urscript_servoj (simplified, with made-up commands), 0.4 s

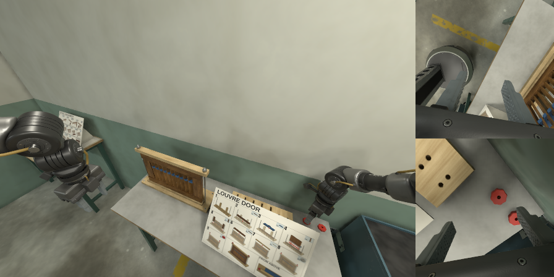R joints 80 62 -122 76 -49 4 78, 443 -576 117, -1 0 -100, 49 -87 0, 93. L joints 119 49 -121 118 -74 12 -133, 459 350 384, 0 0 -100, 94 -33 0, 54. Torso joints 942. Base. Camera 138 -10 836, 82 -9 -56, -11 -99 0
right: servoj([1.3901, 1.0818, -2.1358, 1.3352, -0.8512, 0.0735, 1.3614])
right: rq_move(40)
left: servoj([2.0774, 0.8579, -2.1074, 2.0644, -1.2957, 0.2158, -2.3288])
left: rq_move(131)
set_torso([0.942])
set_base([0.000, 0.000, 0.0000])

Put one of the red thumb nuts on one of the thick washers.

right: servoj([1.2573, 1.0023, -2.1226, 1.1772, -0.7442, 0.1207, 1.3182])
set_base([0.000, 0.000, 0.0001])
